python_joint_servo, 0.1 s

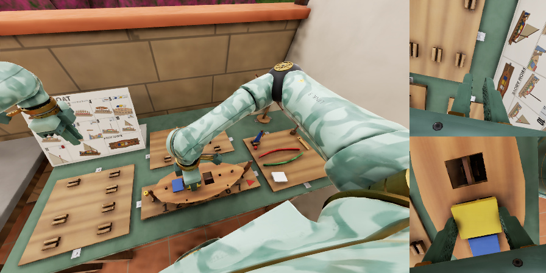R joints 95 25 -111 121 103 -86 42, 345 -75 94, 0 0 -100, -99 15 0, 57. L joints 92 31 -82 64 122 -115 -29, 601 253 200, 0 0 -100, 99 -16 0, 16. Torso joints 345. Base. Head -24 49. Camera 135 -32 567, 60 -27 -75, -41 -91 0
right.servo_j([1.663, 0.435, -1.935, 2.112, 1.792, -1.505, 0.734])
right.gripper.move(0.057)
left.servo_j([1.602, 0.549, -1.423, 1.114, 2.122, -2.003, -0.514])
left.gripper.move(0.016)
torso.move(0.345)
base.move(0.000, 0.000, 0.000)
head.move(-0.421, 0.850)

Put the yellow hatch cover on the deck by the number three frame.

right.servo_j([1.653, 0.434, -1.938, 2.104, 1.781, -1.502, 0.730])
right.gripper.move(0.047)
